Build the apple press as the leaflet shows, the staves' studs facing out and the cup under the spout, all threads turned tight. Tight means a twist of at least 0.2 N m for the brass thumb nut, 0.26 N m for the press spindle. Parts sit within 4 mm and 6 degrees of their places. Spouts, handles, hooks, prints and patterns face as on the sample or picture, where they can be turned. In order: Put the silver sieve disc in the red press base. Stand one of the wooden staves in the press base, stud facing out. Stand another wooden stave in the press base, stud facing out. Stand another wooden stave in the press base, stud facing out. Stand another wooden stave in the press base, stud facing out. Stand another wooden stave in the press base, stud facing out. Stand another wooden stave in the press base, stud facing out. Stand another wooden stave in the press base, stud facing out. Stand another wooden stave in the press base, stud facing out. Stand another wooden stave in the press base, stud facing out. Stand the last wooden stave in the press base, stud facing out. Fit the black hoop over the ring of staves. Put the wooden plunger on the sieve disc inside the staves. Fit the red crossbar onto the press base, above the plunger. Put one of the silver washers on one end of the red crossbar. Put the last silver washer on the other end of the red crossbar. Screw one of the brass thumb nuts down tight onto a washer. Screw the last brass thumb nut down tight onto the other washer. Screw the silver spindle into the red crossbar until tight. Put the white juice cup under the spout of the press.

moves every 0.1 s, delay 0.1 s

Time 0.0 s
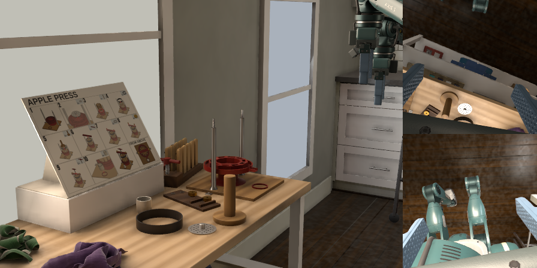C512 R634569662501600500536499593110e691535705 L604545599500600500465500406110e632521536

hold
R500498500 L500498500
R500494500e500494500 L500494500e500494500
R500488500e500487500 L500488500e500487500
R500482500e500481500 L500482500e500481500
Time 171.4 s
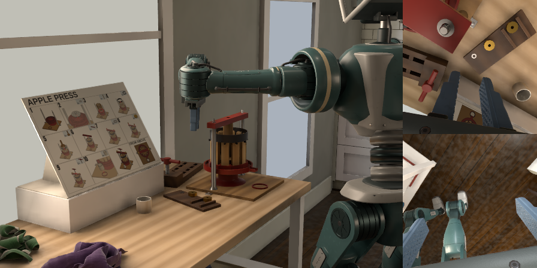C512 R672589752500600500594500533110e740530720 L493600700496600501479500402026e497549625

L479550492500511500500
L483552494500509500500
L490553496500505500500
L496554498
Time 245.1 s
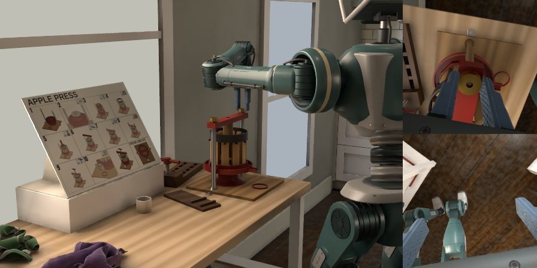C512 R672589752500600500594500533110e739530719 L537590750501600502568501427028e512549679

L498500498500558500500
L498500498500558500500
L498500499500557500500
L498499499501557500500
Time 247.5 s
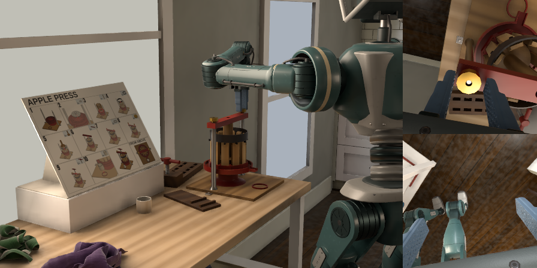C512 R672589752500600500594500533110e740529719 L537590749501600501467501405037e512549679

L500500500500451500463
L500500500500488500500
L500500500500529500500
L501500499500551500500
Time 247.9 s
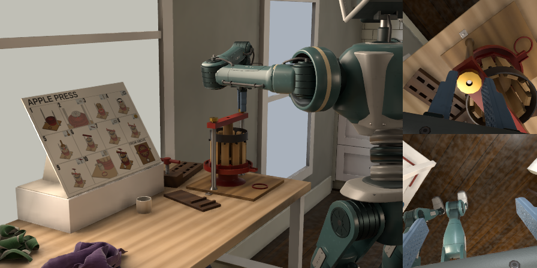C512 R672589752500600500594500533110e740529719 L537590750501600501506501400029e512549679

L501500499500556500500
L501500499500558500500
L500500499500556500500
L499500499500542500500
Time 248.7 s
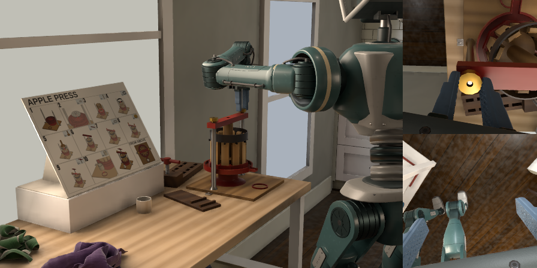C512 R672589752500600500594500533110e740529719 L537590750501600500433501426026e512549680

L500500500500498500500
L500500500500498500516
hold
hold
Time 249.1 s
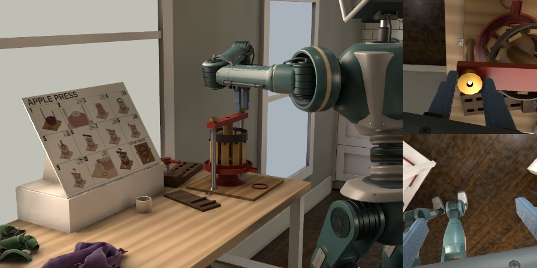C512 R672589752500600500594500533110e739529719 L537590750501600500434501425036e512549680

hold
L499498500
L498490499500498500500
L496484499500495500500
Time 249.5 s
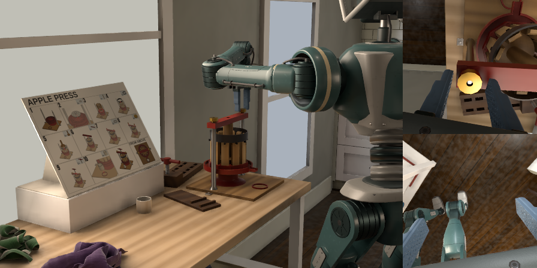C512 R672589752500600500594500533110e740529719 L537589749501600500435501424042e512548680

L491488497500488500500
L485496496500481500500
L479500494500474500500
L476501493500469500500
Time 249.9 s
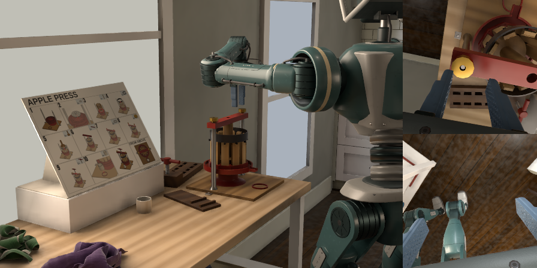C512 R672589752500600500594500533110e740529719 L531586748501600501456501410042e510547677

L474503491500466500500
L473505491500465500500
L473507492499464501500
L473508492499464501500
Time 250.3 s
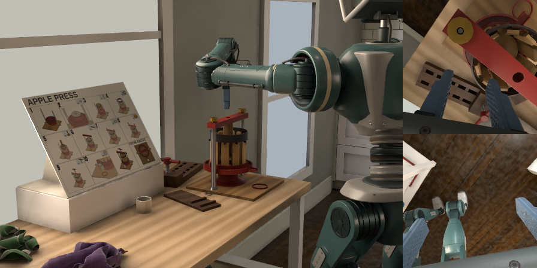C512 R672589752500600500594500533110e740529719 L521587744501600501498501400042e508548672

L474510492500464500500
L474511492500464500500
L474513492500464500500
L474513493500464501500
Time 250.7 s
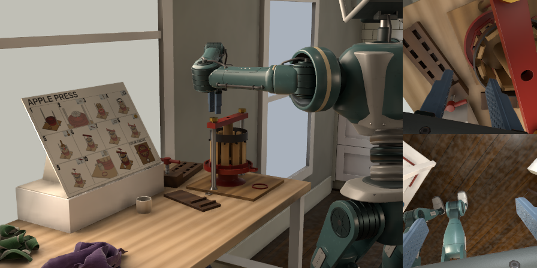C512 R672589752500600500594500533110e740529719 L510591741500600501548501412042e505550668

L475514493500464501500
L476514492500464500500
L475514492500464500500
L475514493500465500500
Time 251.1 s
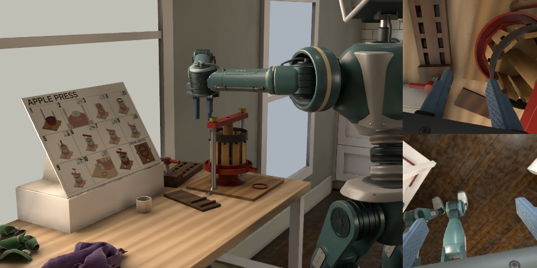C512 R672589752500600500594500533110e740529719 L499598737500600501589501454042e503553662

L475514493499464500500
L475514492499464500500
L476514492500464500500
L475514492500464500500
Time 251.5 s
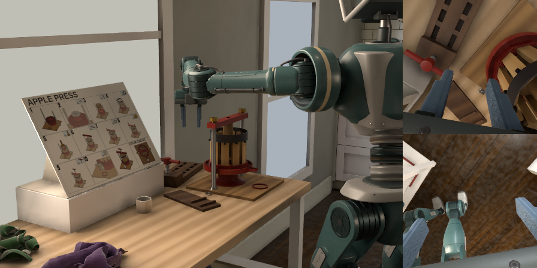C512 R672589752500600500594500533110e740529719 L488604734500600500600500504042e502555660

L475514492500464500500
L475514493500464501500
L475514492500464501500
L476514492500464500500
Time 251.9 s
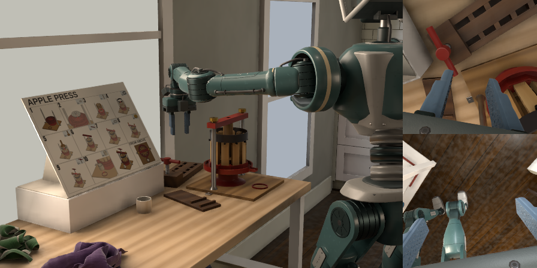C512 R672589752500600500594500533110e740529719 L478610730500600500585500553042e502557659

L477513493500466500500
L479512494500469500500
L484511496500474500500
L488511496500480500500
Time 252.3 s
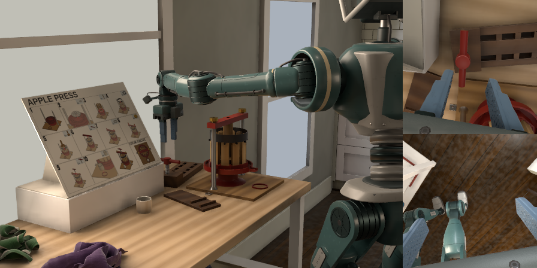C512 R672589752500600500594500533110e740529719 L469615728500600500553500585042e502558660

L493515498500489500500
L495518499
L498513500
L499505499500500501500
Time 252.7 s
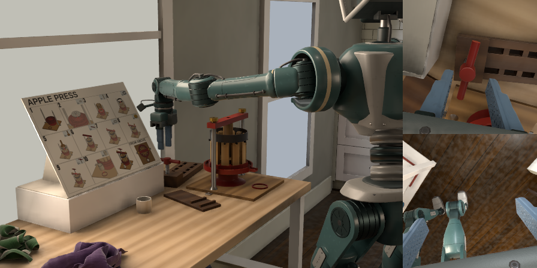C512 R672589752500600500594500533110e740529719 L467620727500600500544500590042e503560661

hold
hold
L503508499499501500500
L506517497499502499500
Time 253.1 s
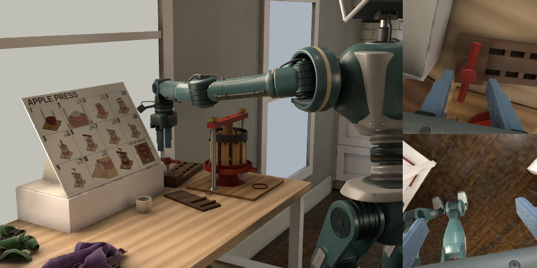C512 R672589752500600500594500533110e740529719 L467621727500600500544500590042e503561661

L507522497500503499500
L504520497
L502518499500501500500
L501516500
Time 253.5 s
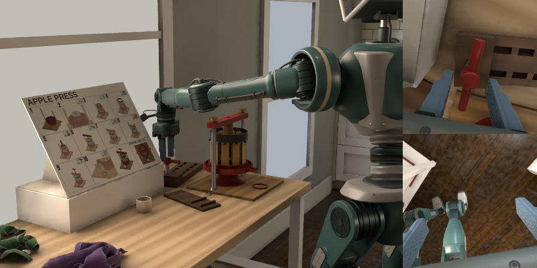C512 R672589752500600500594500533110e739529719 L469630726500600500547500588042e503565660

L501510500
hold
hold
L500500500500500500460
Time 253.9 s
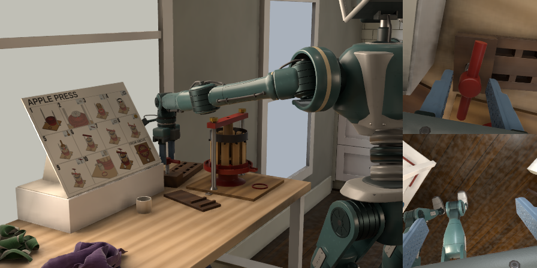C512 R672589752500600500594500533110e739529719 L469633726500600500547500588042e504566660

L500500500500500500460
L500500500500500500461
hold
hold
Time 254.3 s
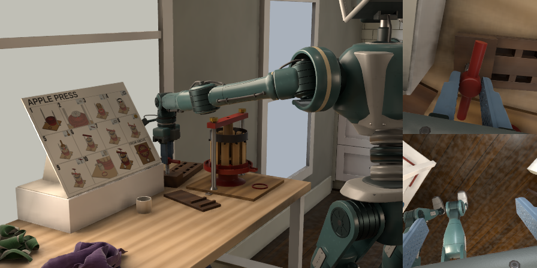C512 R672589752500600500594500533110e740529719 L469633726500600500547500588025e504566660

hold
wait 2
L499487500
L500472500e495485496
L504457501
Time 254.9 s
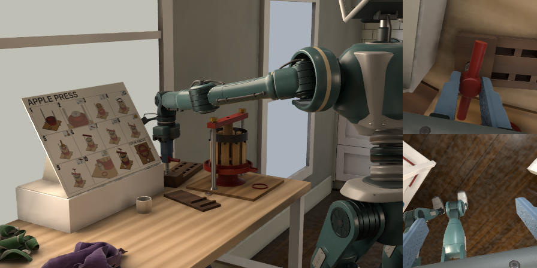C512 R672589752500600500594500533110e739529719 L469628726500600500547500588024e503563659

L511450501
L521449500500501500500
L530453500
L536456500
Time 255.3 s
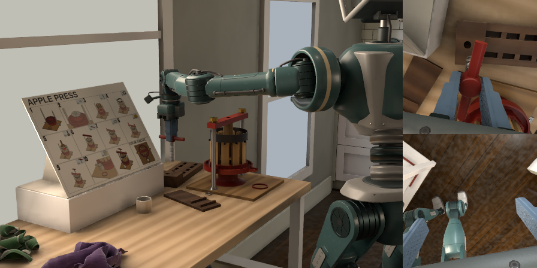C512 R672589752500600500594500533110e740529719 L477608726500600500547500588024e500556654

L538458501500501500500
L538458501
L538458501
L538458501500501499500
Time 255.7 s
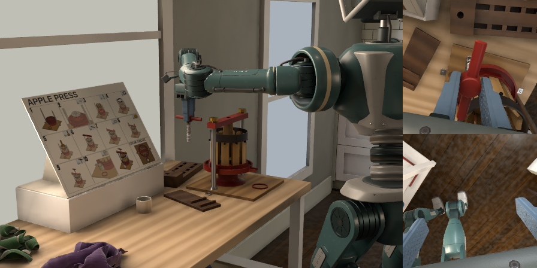C512 R672589752500600500594500533110e739529720 L491593726500600500548500588024e499552653

L538458501
Re500501500 L537458501e503478509
L538459501499501500500e504470507
L542466501e506467508
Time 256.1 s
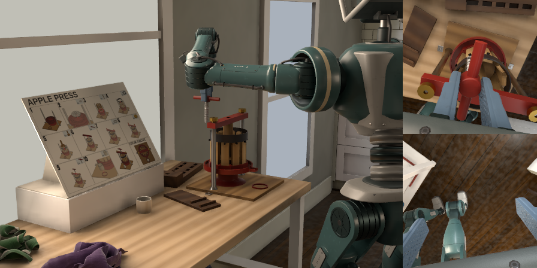C512 R672589752500600500594500533110e739529720 L506575727500600500549500587024e500546655

L545476501500501500500e506471506
L535493500e504484504
L521503500500501499500
L509507500
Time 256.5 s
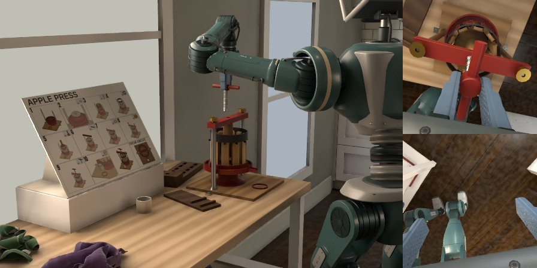C512 R672589752500600500594500533110e740529720 L523568727500600500550500586024e502535658

hold
L501500500
hold
L500500500
L500502501
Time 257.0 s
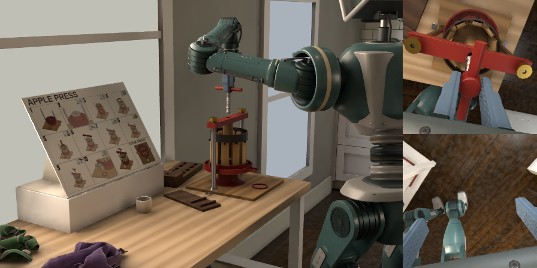C512 R672589752500600500594500533110e740529720 L524569727501600500551500586024e502535658

L500504502500501500500
L501505502
L501505502
L500505501
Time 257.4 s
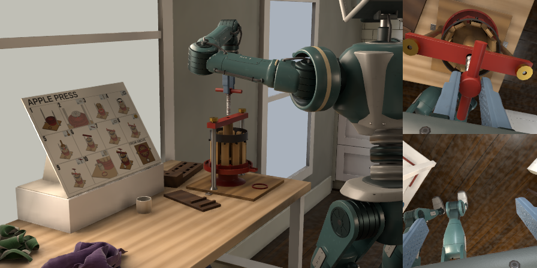C512 R672589752500600500594500533110e740529720 L524571728501600500551500586024e502536659

L500505500
L500505500
L500505500
L500505500
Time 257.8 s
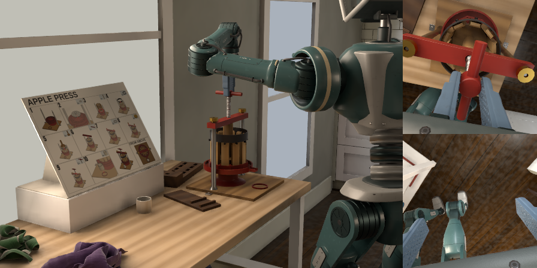C512 R672589752500600500594500533110e740529720 L524573728501600500551500586025e502537659

hold
L500499501
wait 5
L501499501500523500500
L501499501501545500500
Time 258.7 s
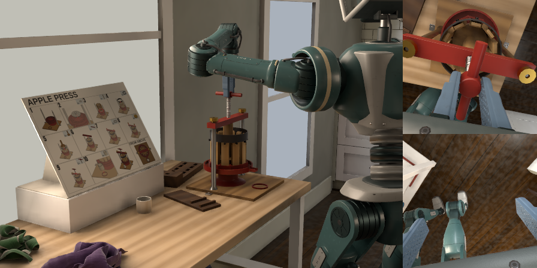C512 R672589752500600500594500533110e740529720 L524574728501600500553500585024e502537659

L501499501501556500500
L501499502501556499500
L501499502501556499500
L501499502501556499500e500500500
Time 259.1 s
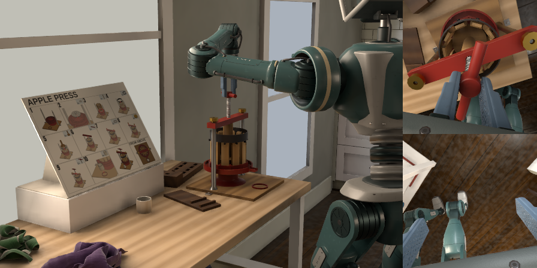C512 R672589752500600500594500533110e739529720 L524574728500600499597500523024e502539659

L501499502501557498500
L501499502501557498500
L501499502501556498500
L501498502501556497500
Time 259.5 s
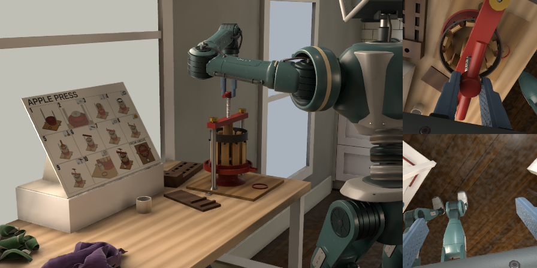C512 R672589752500600500594500533110e740529720 L524574728499600500584500446024e502539659

L501498501501557497500
L501498501500557498500e500500500
L501498501500556498500
L502498501500555498500
